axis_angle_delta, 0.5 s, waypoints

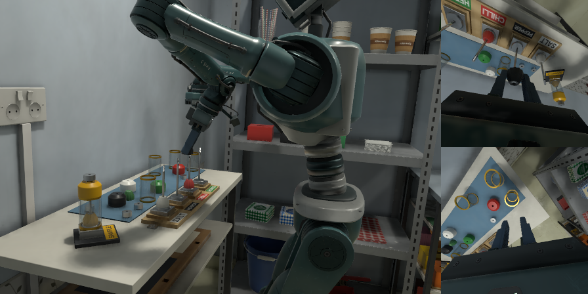R 473 -367 207, -1 0 -100, -49 -87 0, 24. L 352 48 181, 42 8 -90, -19 98 0, 32. Base. Camera -21 978 369, 28 -94 -18, -96 -29 5

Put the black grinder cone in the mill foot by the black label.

right position: 0.0 0.0 0.0
left position: 2.5 0.6 -0.9; rotation: -0.57 0.60 -0.57 0.1; gripper: 0.0
base: 0.0 0.0 0.0
